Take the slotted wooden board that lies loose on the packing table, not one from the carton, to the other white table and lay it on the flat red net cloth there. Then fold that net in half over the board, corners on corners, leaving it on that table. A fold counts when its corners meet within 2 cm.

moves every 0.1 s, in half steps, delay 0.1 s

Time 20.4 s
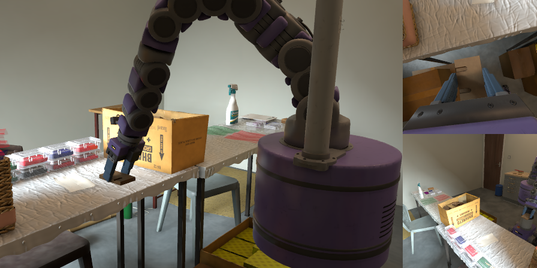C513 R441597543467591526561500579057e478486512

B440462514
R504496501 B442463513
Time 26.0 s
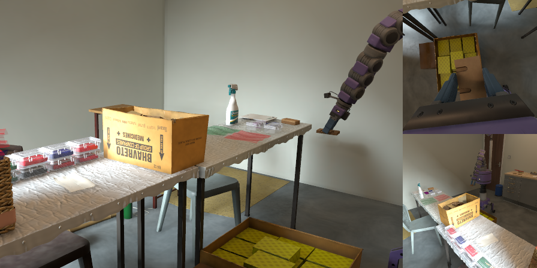C513 R648597726464591521552500586057e691486696

B498464500
B498469501
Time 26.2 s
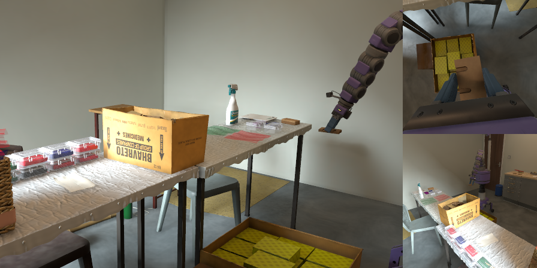C513 R653597733464591521552500586057e695486704

B499473501
B500477500
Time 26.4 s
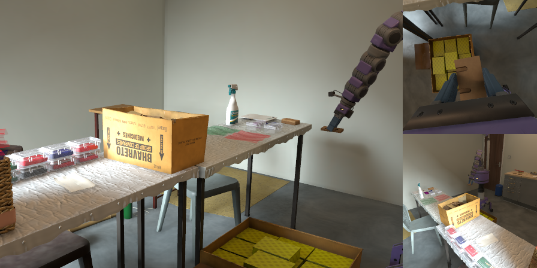C513 R657597739464591521552501586057e700486709

B500482500
B499486500
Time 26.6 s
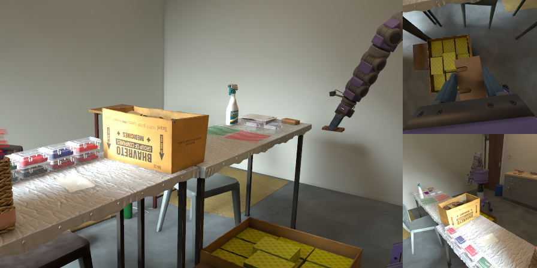C513 R659597743464591521552500586057e702486714

B499490500
R501496496502500501500
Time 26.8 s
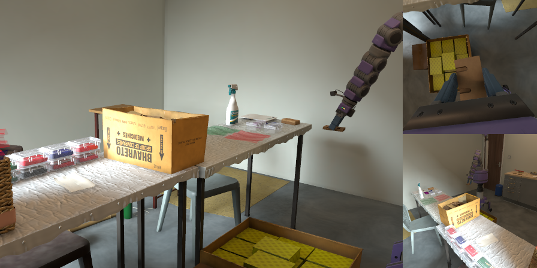C513 R661597745464591521552500586057e704486717

B502498500
B507497500
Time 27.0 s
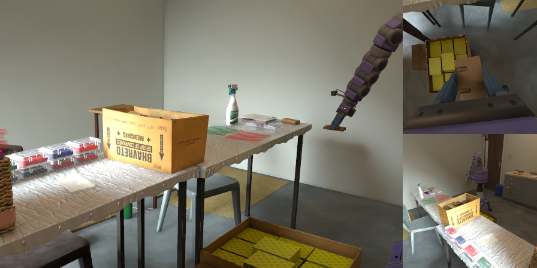C513 R661597746463590522552500586057e705486717

R500498500 B514494500
B521490500
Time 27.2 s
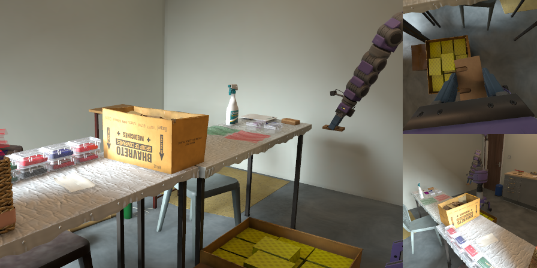C513 R660597746464590522552500586057e704486718

B528486500
B534482500
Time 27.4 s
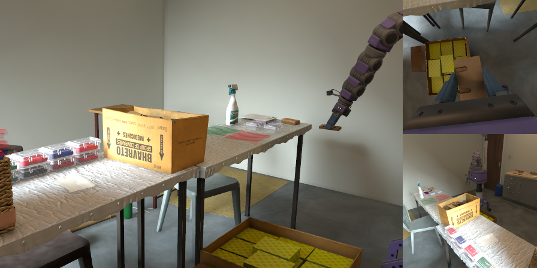C513 R656597751464590522552500586057e701486722

B540480501
B546478501
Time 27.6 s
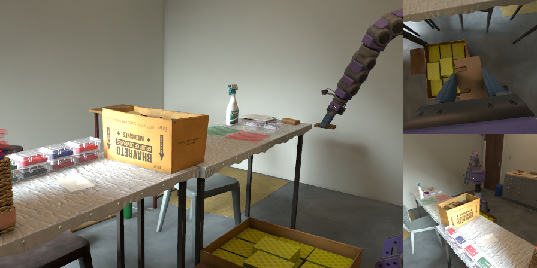C513 R652597759464590522552500586057e697486729

B551476500
B555473500
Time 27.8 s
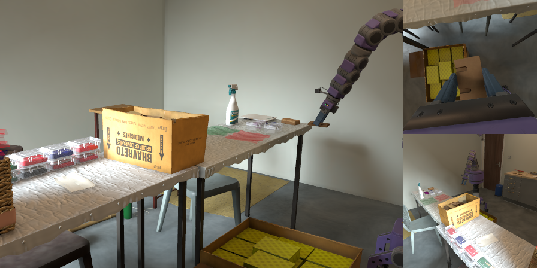C513 R646597769464590522552500586057e691486739

B558472500
B561470500
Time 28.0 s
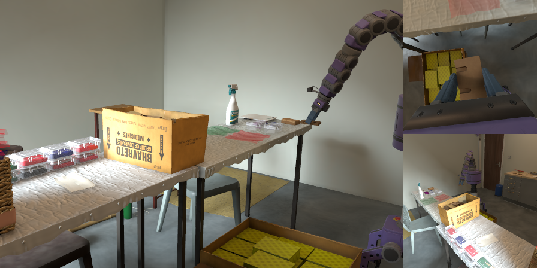C513 R638597780464590522552500586057e684486749

B562470500
B564469500
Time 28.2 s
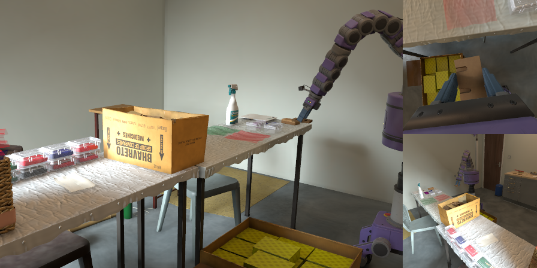C513 R630597793464591522552500586057e676486762

B564469500
B563469501
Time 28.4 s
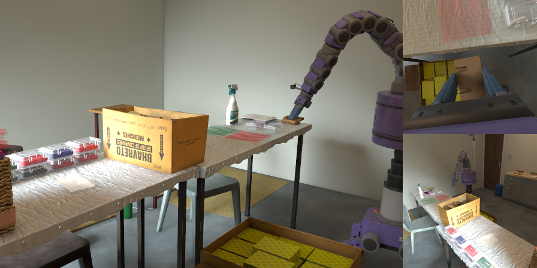C513 R621597806464590522552500586057e668486775

B561470501
B559471500
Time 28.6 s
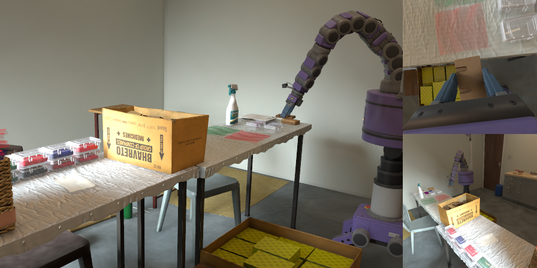C513 R613597818463590522551500586057e659486787

B556473500
B552475500
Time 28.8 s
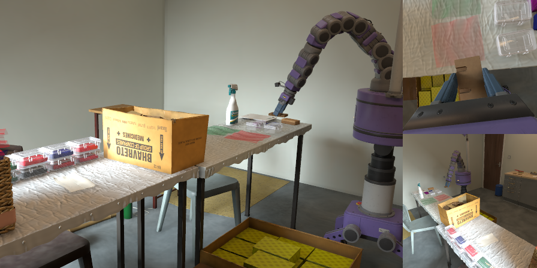C513 R605597831464591522551500586057e651486799

B548477500
B542479500
